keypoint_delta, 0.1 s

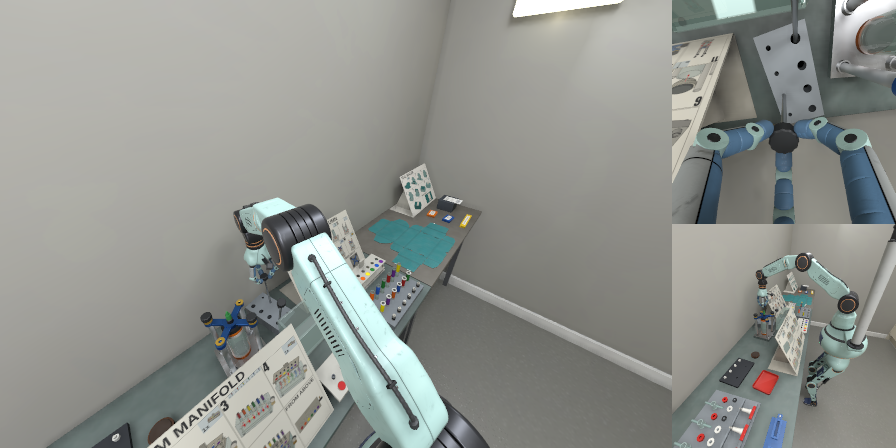R -268 606 603, 0 100 2, -98 1 -18, 24, tips 0 -20 146, 18 10 146, -17 10 146. Base. Camera 804, 0 53 85, 100 0 0

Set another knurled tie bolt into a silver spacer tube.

R500500500484499497516499503t500516493i479488489m521487488 B500500500
